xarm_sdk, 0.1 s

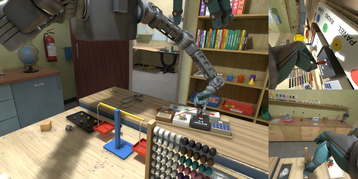R 616 -205 565, 10 44 -89, 98 -19 1, 96, tips 15 -12 123, 21 106 124, 4 106 125, -13 107 122. L 405 371 93, 48 -59 -65, 79 62 1, 0, tips 15 -36 125, 16 -54 126, 6 -44 75, -10 -41 66. Base. Camera 801 -549 539, -69 64 -33, 68 74 2
right.set_servo_cartesian([616.2, -204.8, 565.4, 179.1, -26.6, 79.5])
right.set_gripper_position(850)
right.move_thumb(14.9, -12.0, 123.1)
right.move_index(21.1, 105.6, 124.2)
right.move_middle(3.9, 106.3, 125.3)
right.move_ring(-12.6, 106.7, 121.6)
left.set_servo_cartesian([404.6, 371.4, 92.7, 178.7, 49.6, 127.1])
left.set_gripper_position(0)
left.move_thumb(15.1, -36.0, 124.6)
left.move_index(16.3, -53.7, 126.1)
left.move_middle(5.8, -43.6, 74.6)
left.move_ring(-10.1, -40.6, 65.7)
base.move(0.0, 0.0, 0.0)

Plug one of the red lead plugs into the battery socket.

left.set_servo_cartesian([406.2, 373.0, 91.7, 178.7, 49.6, 127.1])
left.move_thumb(16.1, -45.0, 121.6)
left.move_index(18.3, -43.7, 122.1)
left.move_middle(6.8, -43.6, 71.6)
left.move_ring(-10.1, -40.6, 62.7)
base.move(0.1, 0.0, 0.0)
